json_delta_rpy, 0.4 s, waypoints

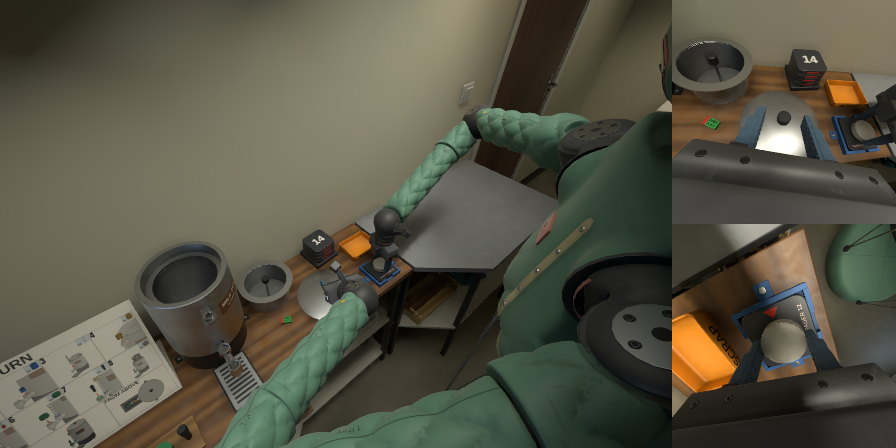R 512 -284 48, 0 0 -100, -82 57 0, 58. L 603 -51 164, 64 -52 -57, -63 -78 0, 50. Camera 323 519 970, 32 -67 -67, -90 -43 0

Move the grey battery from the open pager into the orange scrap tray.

{"right": {"position": {"x": -1.2, "y": -5.2, "z": 20.1}, "rotation": {"roll": -2.2, "pitch": 0.2, "yaw": -1.1}, "grip": 0.44}, "left": {"position": {"x": -10.8, "y": -21.7, "z": -4.6}, "rotation": {"roll": 0.0, "pitch": -0.4, "yaw": 1.0}, "grip": 0.42}}
